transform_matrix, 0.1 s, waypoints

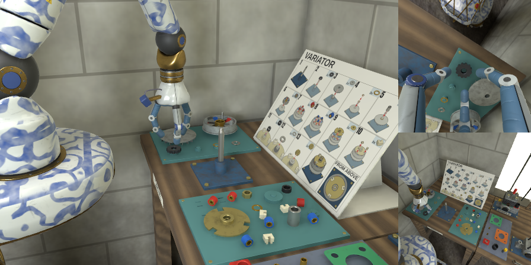R 400 191 868, 0 0 -100, 0 100 0, 53, tips 0 -37 147, 29 17 147, -29 17 147. Base. Camera 205 -702 1265, 26 88 -40, 96 -29 0
matrix: -1.000 0.000 -0.004 0.400 0.000 1.000 0.000 0.191 0.004 0.000 -1.000 0.868; gripper: 0.053; thumb: 0.000 -0.037 0.147; index: 0.029 0.017 0.147; middle: -0.029 0.017 0.147
base: 0.000 0.000 0.000

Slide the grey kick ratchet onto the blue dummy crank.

matrix: -1.000 0.001 0.000 0.401 0.001 1.000 0.000 0.189 0.000 0.000 -1.000 0.859; gripper: 0.055; thumb: 0.000 -0.035 0.146; index: 0.030 0.018 0.147; middle: -0.030 0.018 0.147
